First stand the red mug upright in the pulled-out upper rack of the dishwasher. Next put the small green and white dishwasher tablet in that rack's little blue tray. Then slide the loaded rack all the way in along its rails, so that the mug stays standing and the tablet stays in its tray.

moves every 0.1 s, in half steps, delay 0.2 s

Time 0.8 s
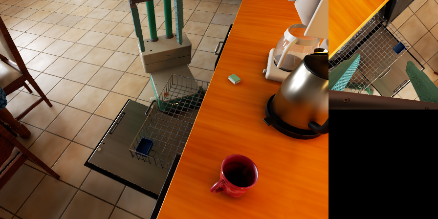C551 R488590382505598481404499472101e558530458

R557518408475498494491
R557518410475496494500
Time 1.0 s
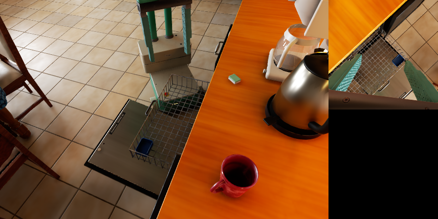C551 R495592372506596473404498471093e559532458

R559520408473496494492
R557518408473498496500
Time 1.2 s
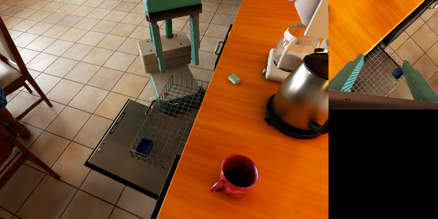C551 R501594362509593464404498471084e560533458

R557516410475498496492
R557518410475498494500e501534494
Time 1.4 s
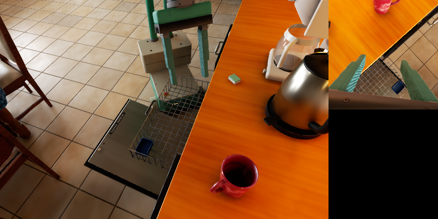C551 R507597352511589456405497470076e560536458

R555518409473498494491e497538492
R557516408473498494500e495536491
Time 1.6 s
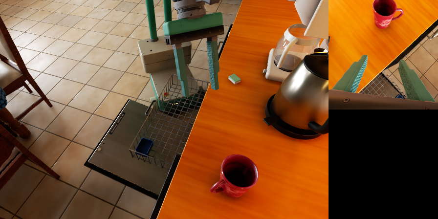C551 R514598342513585448405496469068e561538458

R557516410473498494494
R552516415475498496500
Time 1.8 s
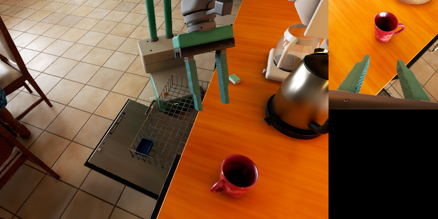C551 R520600332515579441405495469059e560543457

R545512424477498495497
R538510442481498497500
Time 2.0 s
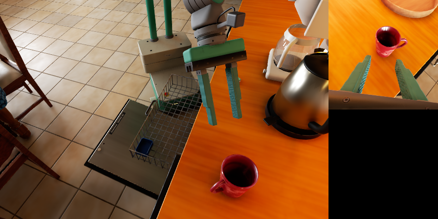C551 R526602322517573434405494469053e559546456

R524506460488498498500
R513502476
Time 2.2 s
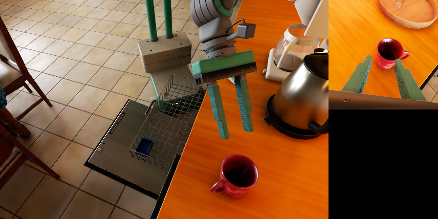C551 R531604314519568429405493469050e556550454

R505500491496500499500
hold
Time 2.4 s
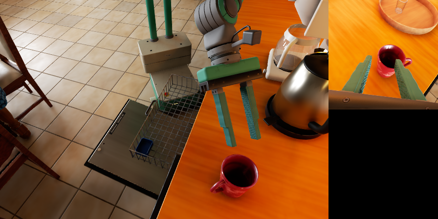C551 R533604311519565427405492468050e555552453

R498500500
hold
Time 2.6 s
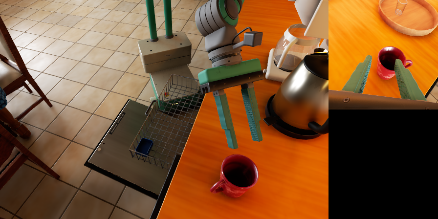C551 R534604310520564426405492468050e554552453

hold
R504510489500504500500
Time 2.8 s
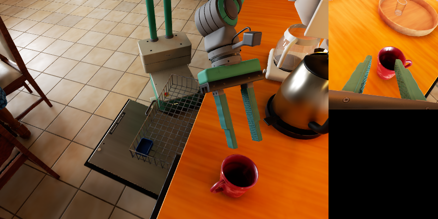C551 R533604310520564426405492468050e555552453

R509522476500510500496
R511536466500510500500
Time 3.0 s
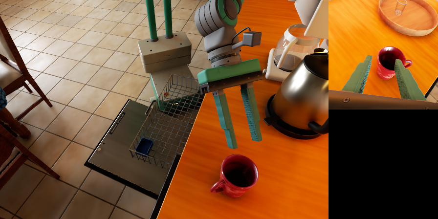C551 R534605310519564426405492469050e555552453

R512544458500508500495
R512546458
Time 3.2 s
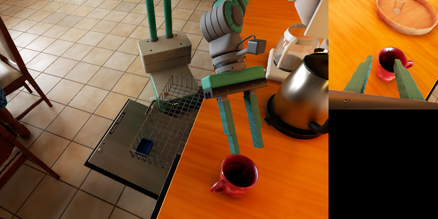C551 R535608306516564425404492473046e553554452

R510538462
R508530471
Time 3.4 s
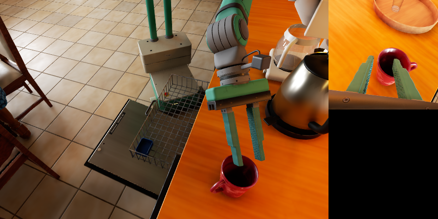C551 R536613302514565425403492475042e549558450

R505520481
R503510491
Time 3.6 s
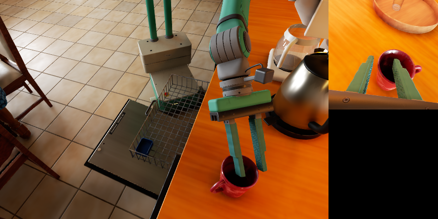C551 R537617298514564425403492475042e542561447

hold
hold
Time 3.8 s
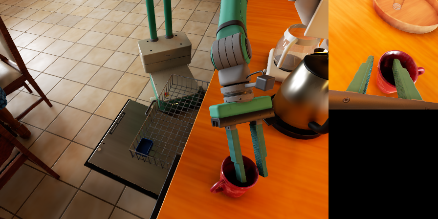C551 R538619296514564425403492475042e538563446

R502500500500500500460
R500500500500500500460
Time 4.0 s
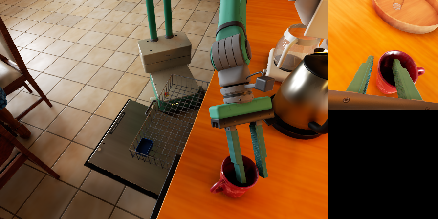C551 R538619296514564425403492475042e537563446

R500500500500500500472
hold
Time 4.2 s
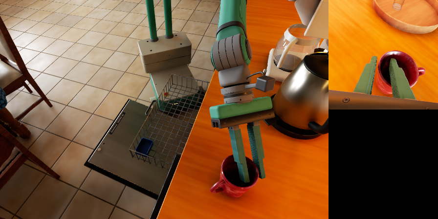C551 R538619296514564425403492475016e537563446

R500498500
R498488502
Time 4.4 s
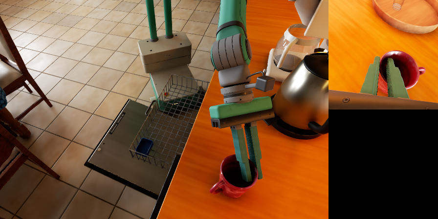C551 R538619296514564425403492475015e537563446

R497474505
R495458509
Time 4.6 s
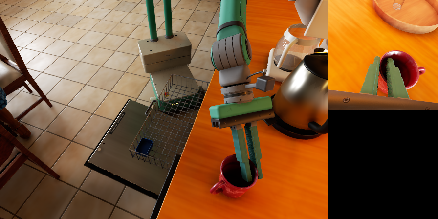C551 R538619296514564425403492475015e537563446

R494452511
R498460510
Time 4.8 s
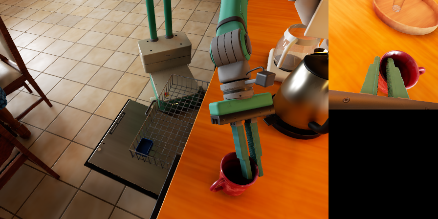C551 R537616297515564425403493475015e538562446

R497472507
R498486502
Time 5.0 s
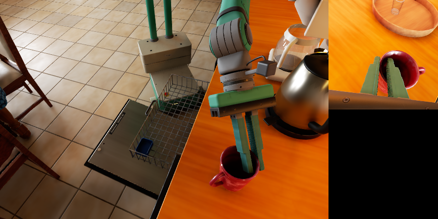C551 R537610298515564425403493475015e541559447

hold
hold
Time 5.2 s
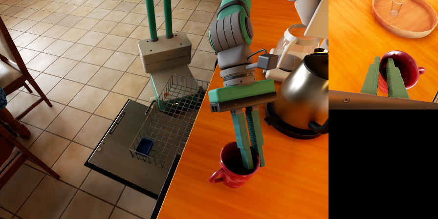C551 R536608299514564425403493475015e543557447

hold
R492498515498498502500
R483498535498494502500
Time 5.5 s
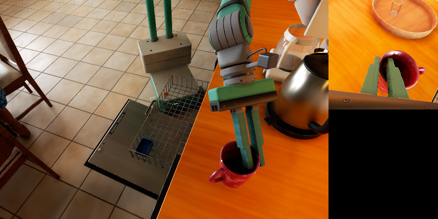C551 R536608299514564425403493475015e543556447

R472498557500492500500e553490526
R463500574502490500500e555488528
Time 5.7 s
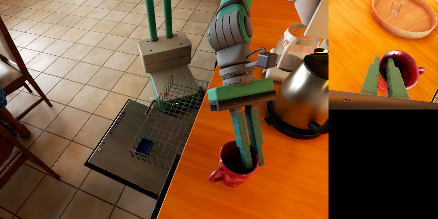C551 R536608300515564425404492474015e545556448

R459498587500488500500e551486529
R454498594500486502500
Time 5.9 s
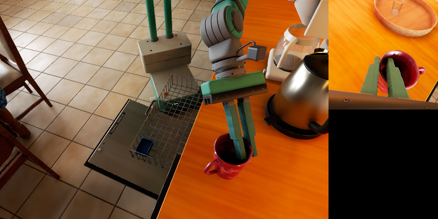C551 R533608306517564425404492471015e551555451

R454498594502486502500
R454498594502486502500
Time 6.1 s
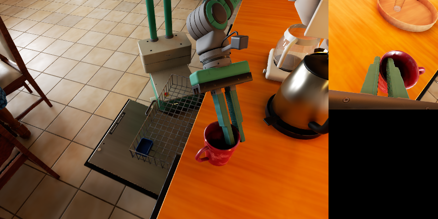C551 R528608316521564426406492467015e557553454

R454498594500486500500
R454498596500484500500
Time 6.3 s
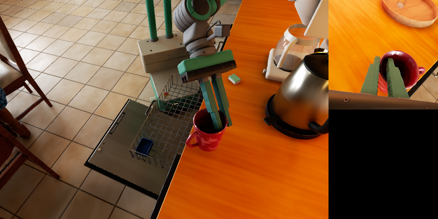C551 R523608326524564427408492462015e561551457

R454502594502484502500e500498500
R454508594502486502500e495506497
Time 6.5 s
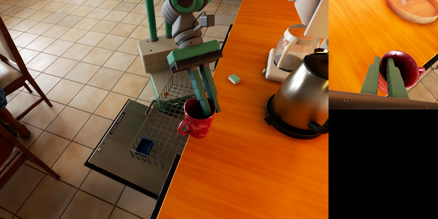C551 R518607337528563428410492457015e563550458

R454518594502486500500e491510493
R455526592502486500500e484514488
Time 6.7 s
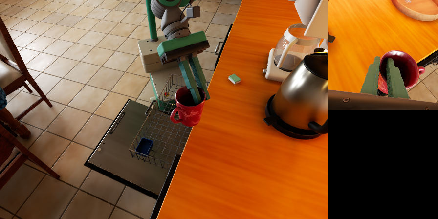C551 R513607347532564430413492452015e564549459

R457538587502484500500e478524485
R458550583500484500500e468512478
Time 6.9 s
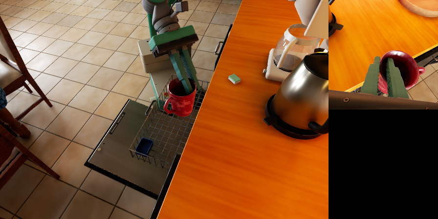C551 R508609358536564432415492448015e563550458

R463564574500486500500e460500476
R467576566502486500500e451488471
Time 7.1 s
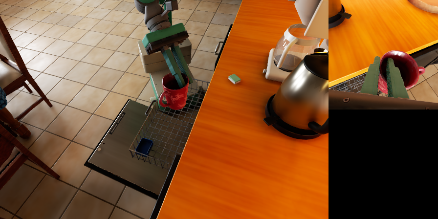C551 R503613368539564434418492443015e561553457

R474588555502484502500e443488468
R480592543502484502500e447518474
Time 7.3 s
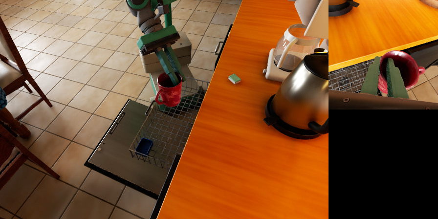C551 R499620376543563436421492439015e557553454

R489598532502486502500e457550480
R491602524500486500500e450544479
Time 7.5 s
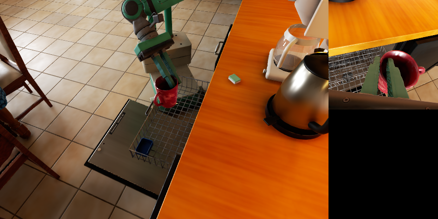C551 R496630382547564439425492434015e550551451

R496604513500486500500e451546483
R497604507500488502500e460564490
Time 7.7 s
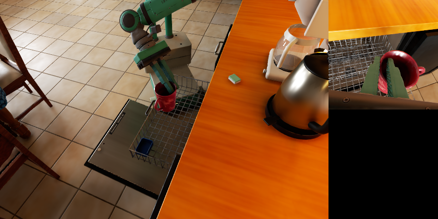C551 R495641386550564442429492430015e546557449

R501602506500488502500e467576497
R501602504500488500500e466578501
